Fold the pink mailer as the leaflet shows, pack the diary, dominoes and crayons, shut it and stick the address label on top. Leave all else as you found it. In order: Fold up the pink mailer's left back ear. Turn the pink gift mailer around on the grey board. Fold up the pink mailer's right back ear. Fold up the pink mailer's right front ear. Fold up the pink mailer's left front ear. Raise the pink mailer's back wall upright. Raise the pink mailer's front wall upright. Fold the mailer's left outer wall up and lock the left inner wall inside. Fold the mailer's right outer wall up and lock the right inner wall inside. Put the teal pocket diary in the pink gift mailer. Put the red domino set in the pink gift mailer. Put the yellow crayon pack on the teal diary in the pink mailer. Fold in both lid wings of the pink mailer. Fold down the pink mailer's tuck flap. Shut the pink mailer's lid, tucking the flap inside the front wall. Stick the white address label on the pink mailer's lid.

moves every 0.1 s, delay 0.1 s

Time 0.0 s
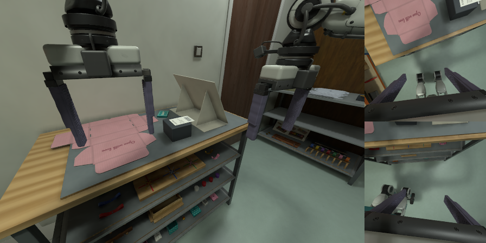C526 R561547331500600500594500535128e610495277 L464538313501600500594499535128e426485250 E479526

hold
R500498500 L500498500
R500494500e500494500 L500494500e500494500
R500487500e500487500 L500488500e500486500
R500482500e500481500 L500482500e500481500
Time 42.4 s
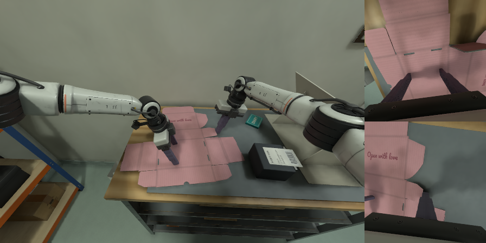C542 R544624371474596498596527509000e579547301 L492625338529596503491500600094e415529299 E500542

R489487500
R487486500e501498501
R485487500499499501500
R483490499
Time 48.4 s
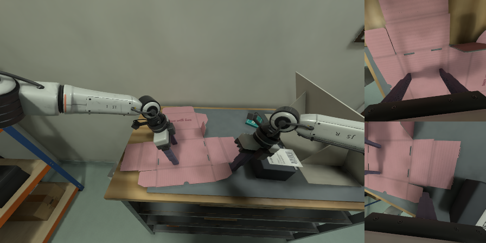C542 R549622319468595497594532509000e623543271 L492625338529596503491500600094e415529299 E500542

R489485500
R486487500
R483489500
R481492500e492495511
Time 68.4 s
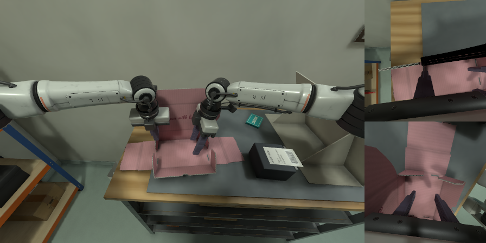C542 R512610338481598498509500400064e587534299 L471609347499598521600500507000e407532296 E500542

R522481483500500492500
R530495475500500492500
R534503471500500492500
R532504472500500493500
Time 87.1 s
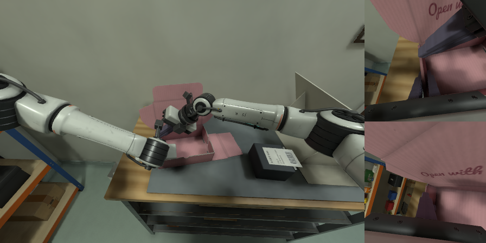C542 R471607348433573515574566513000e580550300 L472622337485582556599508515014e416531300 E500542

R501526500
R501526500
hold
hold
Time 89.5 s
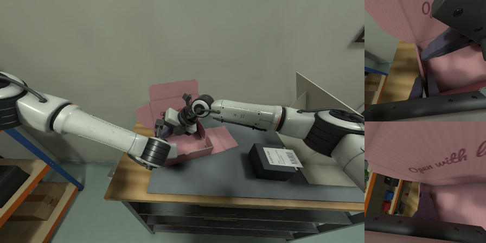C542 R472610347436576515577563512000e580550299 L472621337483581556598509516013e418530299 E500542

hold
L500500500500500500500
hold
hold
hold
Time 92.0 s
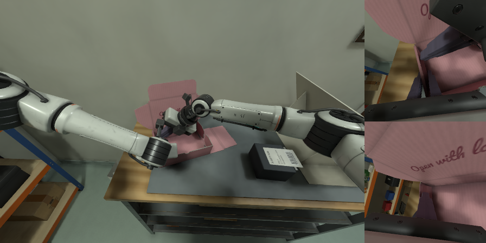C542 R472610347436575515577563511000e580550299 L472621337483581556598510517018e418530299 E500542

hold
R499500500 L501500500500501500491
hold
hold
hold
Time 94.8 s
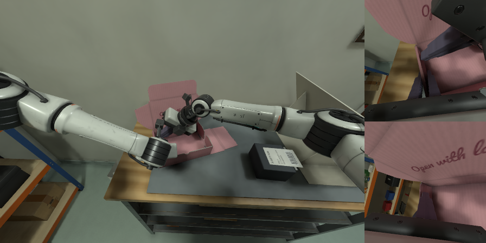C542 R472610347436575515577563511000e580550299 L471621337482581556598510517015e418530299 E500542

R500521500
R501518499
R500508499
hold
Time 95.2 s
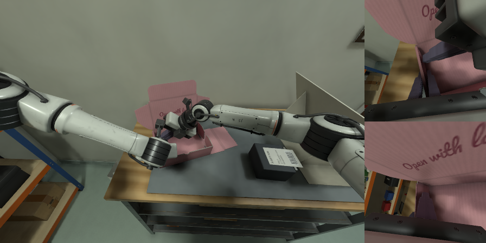C542 R472615347435575515576564511000e579553299 L471621337482581556598510517014e418530299 E500542

hold
hold
R510485497
R521469495500501499500
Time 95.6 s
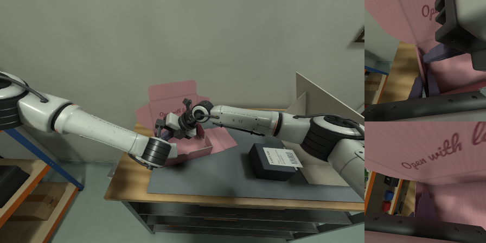C542 R473615347435575515576564511000e580553299 L471621337483581556598509517014e418530299 E500542

R529466495497507498500
R532474494493515496500 L500501500500500499493
R537483494488524493500 L502501499500502494500
R540489494485531490540 L504501498500502491500
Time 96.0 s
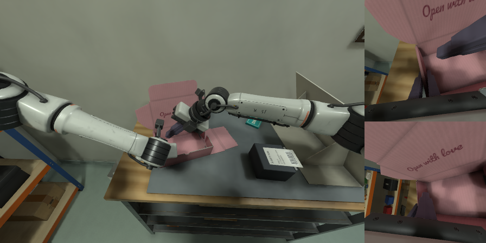C542 R485602344442579520579560495000e590544297 L472621337484581556598508517014e417530299 E500542

R542492493484534489540 L503501498500501494500
R543493492484535490540 L501501499
R543494492483535490540e501475498
R542494493483535490540e498477499 L500500500500500500497
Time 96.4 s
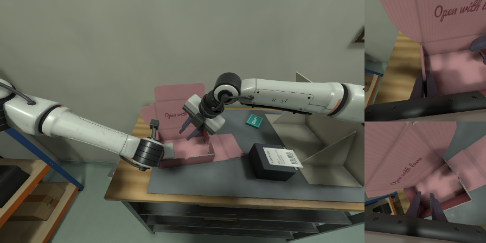C542 R504599341466591523571541443040e595533295 L473622337491582557599500515009e413531298 E500542

R540498498483535489524 L500500501500502500500
R539504503484535490500 L501500503500504500500
R534507508486531491500 L501500503500505500500
R529508510487527492500 L501500503500504500500
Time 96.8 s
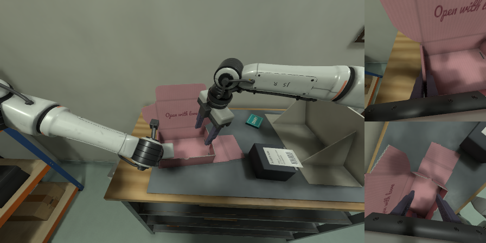C542 R521598341490599512535515407072e593526295 L473622337493582557599500511009e412530297 E500542

R521507508490520493500 L501500502500503500500
R515505505494514495500 L500501502
R508502503497507498500
R502501501
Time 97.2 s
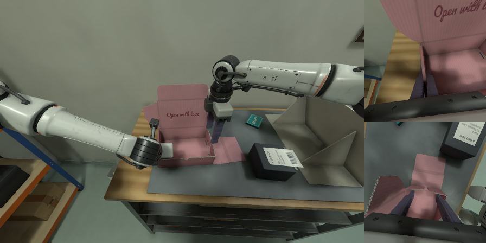C542 R530601344500600500508500400072e588527297 L473622338495582557600500508009e411530297 E500542

hold
hold
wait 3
R500499500
R500498499
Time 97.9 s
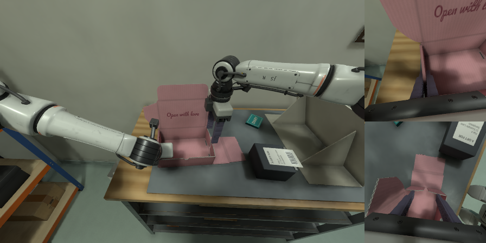C542 R530601344500600499508500400072e588527297 L473622338495582557600500508009e411530297 E500542

hold
hold
hold
R501509498500501499500 L500501500500500500508
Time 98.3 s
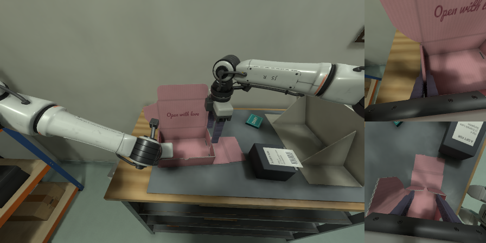C542 R530600344500600500508500400072e588527297 L473622338495582557600500508009e411530297 E500542

R502517497500501499496
R501518498 L500500499499500503500
R501515499500500500488 L500499498499500505500
R500511500 L500497497500500506500
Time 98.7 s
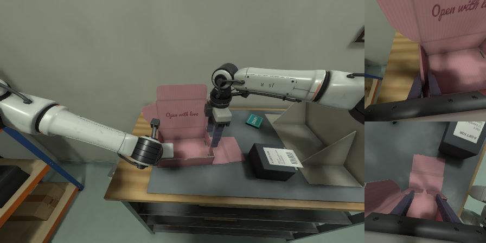C542 R530607343500600499508499400071e588529297 L473622338493582556600503508017e412530297 E500542

R500509500501500500492 L499496497500500505500
R500508500 L499497498500500503500
R500510499
R500513499499500500500
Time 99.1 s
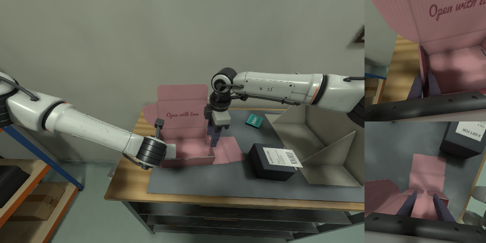C542 R530609344500600501508501400053e589530298 L473620337489582557599509508017e415529299 E500542

R500515498
R501516498
R501517498
hold
hold
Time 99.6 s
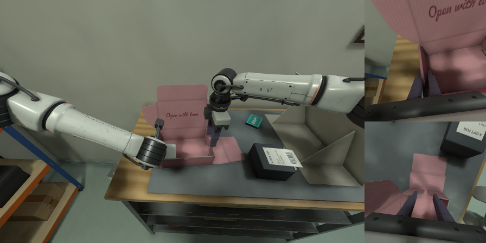C542 R530609344500600502508502400051e589531298 L473620337489582557599508508017e415529299 E500542

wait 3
L501500501
hold
hold
L500500502
hold
R501517498498500500487
hold
hold
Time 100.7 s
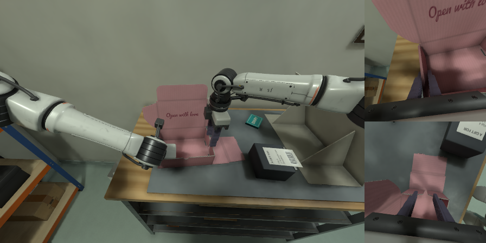C542 R530609344500600502508502400051e589531298 L473620337489582557599508508017e415529299 E500542

hold
hold
hold
L500501501
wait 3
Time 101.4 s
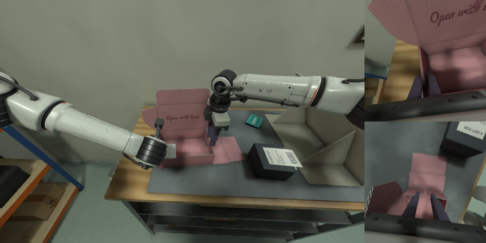C542 R530610344500600501507501400037e589531298 L473620337489582557599508508017e415528299 E500542

L500501501500500500492
L500501499500499500500
L500501497
L500501498
hold
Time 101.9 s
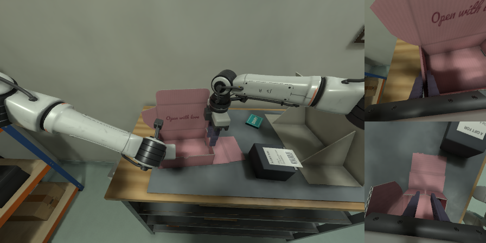C542 R530610344500600501508501400037e589531298 L473620336489581557599507509012e415529299 E500542

hold
L501502500499500502497
L500504502499500502497
L500506503499500501504
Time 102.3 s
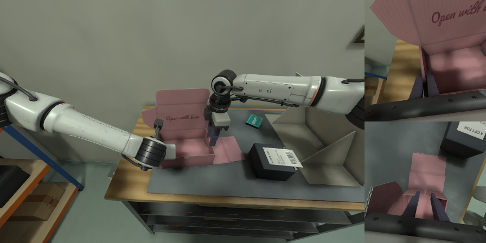C542 R530610344500600501508501400037e589531298 L473620336489581557599508509012e415529299 E500542

L500508505
L500510507
L500513508
L500514509
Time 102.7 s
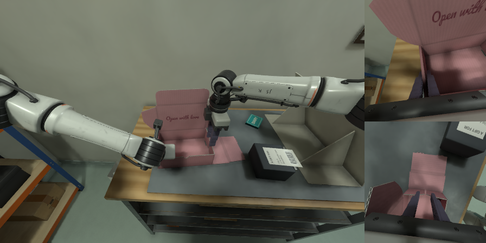C542 R530610344500600501507501400037e589532298 L473621338490582557599506508013e415529299 E500542

L500514508499499503504
L500513507
hold
hold
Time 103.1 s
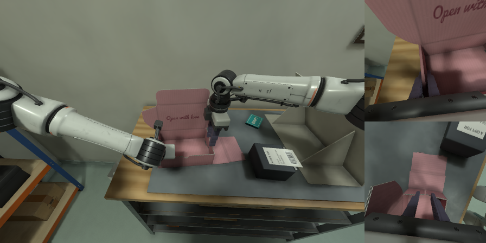C542 R530610344500600501507501400037e589532298 L473624339490582557599506509013e415531299 E500542

hold
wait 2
L500503503499499503490
L500500502
hold
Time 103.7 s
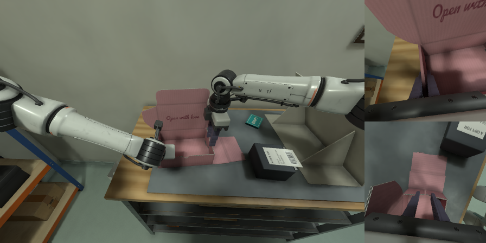C542 R530610344500600501507501400037e589531298 L473624339490582557599507508012e415531299 E500542

R501511499 L500501502
R500503498
R499493497
R497482495
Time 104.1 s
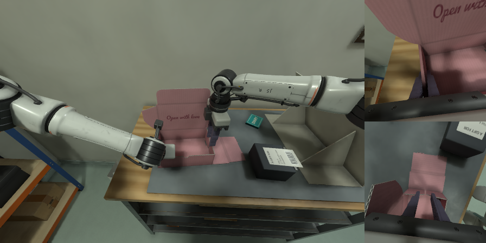C542 R530609343500600500507500400038e589531297 L473623339491582557600506508011e415531298 E500542

R494475495501497500462 L497502500499498504495
R488482496504482501500 L497503500500499504495
R482493499507467501500 L496503500500499504495
R479498499509460501500e501496499
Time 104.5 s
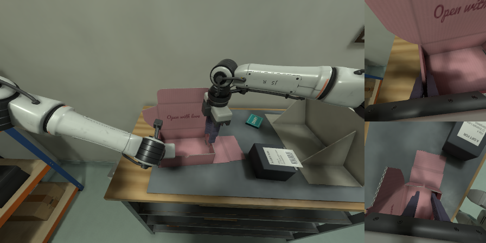C542 R526602341499600504525505403038e589527297 L473623339491582557600505508010e414530298 E500542

R478498498509458502500
R478497499509458502500
R478497499509458502500 L497503501
R478497498509459502500
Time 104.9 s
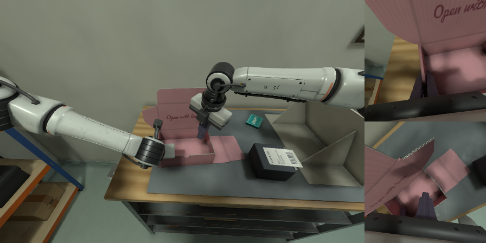C542 R516600341490598515577517438000e590527297 L473623339491582557600505508010e414531298 E500542

R477497497510459502500
R477498496510458502500
R476498497509459501500
R472500499507467501500
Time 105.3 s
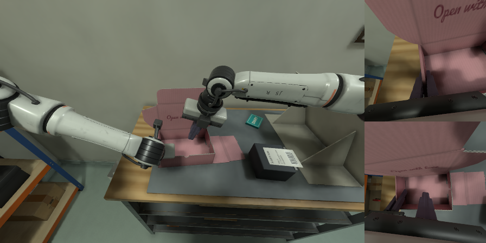C542 R506599339476595519597524498000e591529296 L473623339491582557600505508010e414531298 E500542

R465503502505476501500e480502508
R458506506503487501500
R454508508
R457509508
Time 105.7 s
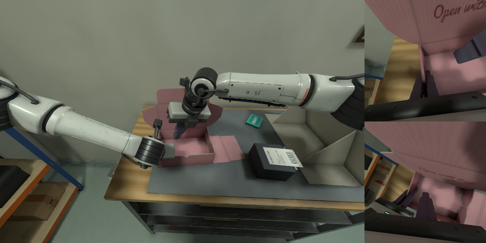C542 R490600340470594517593525529000e582531300 L473623339491582557600505508010e414530298 E500542

R462508507
R471506506
R480504504
R491502502
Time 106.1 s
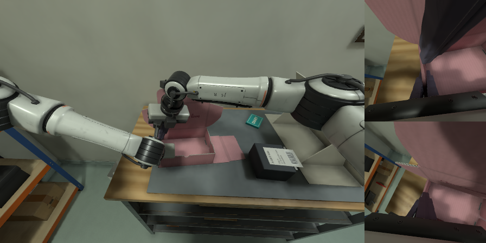C542 R475603343470594517593525528000e566533303 L473623339491582557600505508010e414530298 E500542

R498501501
hold
hold
R500500500
hold
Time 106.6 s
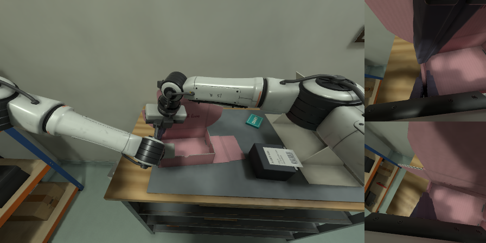C542 R474603343470594517593525528000e563534303 L473623339491582557600505508010e414530298 E500542

R500501501
R501506502
R501511503500499500500
R501512502
R501511501
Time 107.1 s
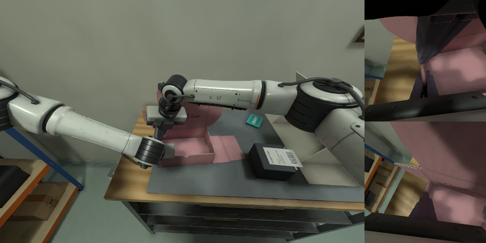C542 R474606344469594517592525529000e563535303 L473623339492582557600505508010e414530298 E500542

R502513500
R502515500
R502518499
R503522499
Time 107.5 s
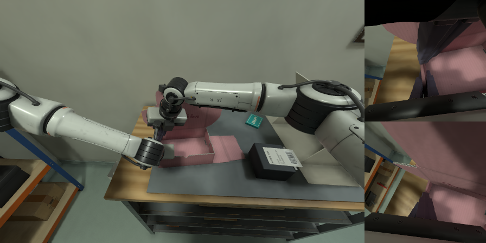C542 R474607344468593518592526529000e564536304 L473624339492582557600505508010e413531298 E500542

hold
R503522499499500497500
hold
hold
R502524498 L497498500499498507500
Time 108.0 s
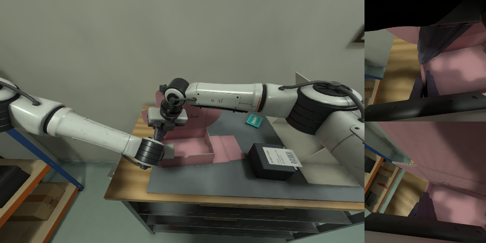C542 R474607345467593518592527529000e564537304 L473624339492582557600505508011e413531299 E500542

R502526498 L497498500499498510500
L497498500
L498498500499499506497
hold
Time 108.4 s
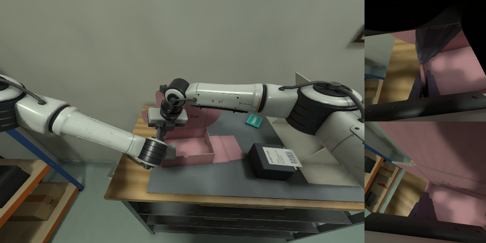C542 R474607345467593518592527529000e564537304 L472624339488581557599509508014e416531299 E500542

R500523497
hold
L498499501499499503500
hold
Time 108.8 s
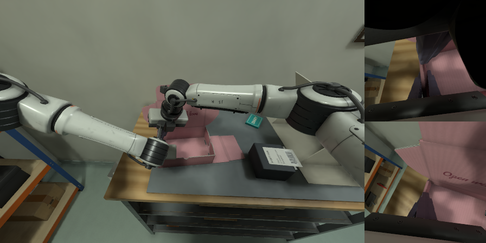C542 R474608345467593518592527529000e564537304 L472623339486581557599511508015e417531300 E500542

hold
hold
R499524497
R499526497
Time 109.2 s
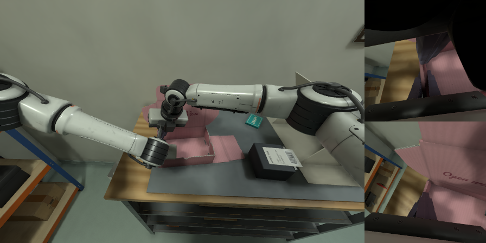C542 R474608345467593518592527529000e564537304 L472623339486581557599512508015e417531300 E500542

R498528497
R498529496
R498529496
hold
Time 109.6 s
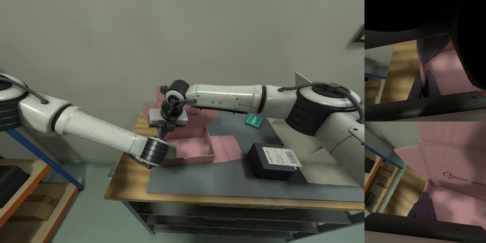C542 R474608345467593519592527529000e564538304 L472624339486581556599512508016e417531300 E500542

hold
hold
hold
hold
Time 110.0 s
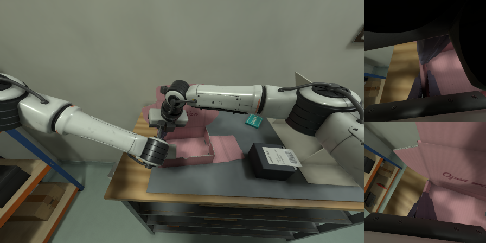C542 R474609345467593519592527529000e564538304 L472624339486581556599511508016e417531300 E500542

hold
R498519497
R499510498
R500499498
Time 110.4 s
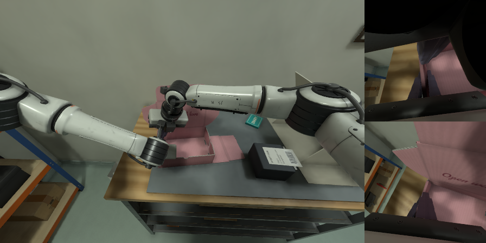C542 R474609345468593518592526529000e564537304 L472623339486581556599511508015e417531300 E500542

R504489498
R519483494
R534481492500502500540 L499502499
R541486494498511499540
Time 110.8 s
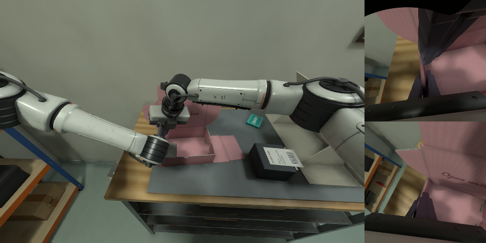C542 R478604343470594517592525529000e568534303 L472622339486581556599512508014e417530299 E500542

R540491496495521499540 L500503499500499502510
R537495499492530498540 L500503499500498499505
R536498501491537498539 L502502499500498495500
R535499502490539498500e509488496 L503500499501499492500
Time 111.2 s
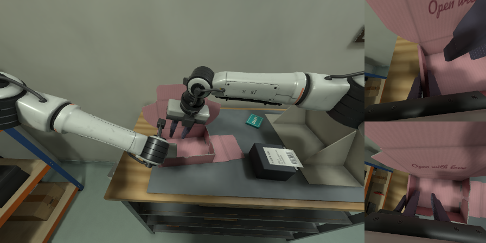C542 R495599341476595519597524500045e581530300 L472623339486582556599510509025e417530299 E500542

R535499502490539498500e509490496 L503498498501500492500
R535499501491540498500 L502499498500500495500
R535500501491540498500
R534503502491540498500
